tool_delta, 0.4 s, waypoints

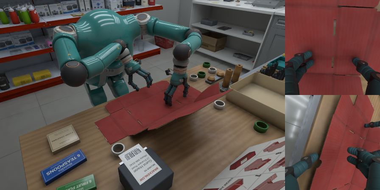R -4 497 779, 50 82 -28, 72 -57 -40, 66, tips 0 -42 142, 12 41 142, -12 41 143. L 160 517 701, 0 100 -2, 81 1 58, 93, tips 0 56 146, 12 -55 146, -12 -53 147. Base. Camera 1335, -1 58 82, 100 2 0

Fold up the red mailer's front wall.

R491526499500500500501t500499500i500500500m500500500 L503501520499502501497t500496501i500507501m500493500 B500500500
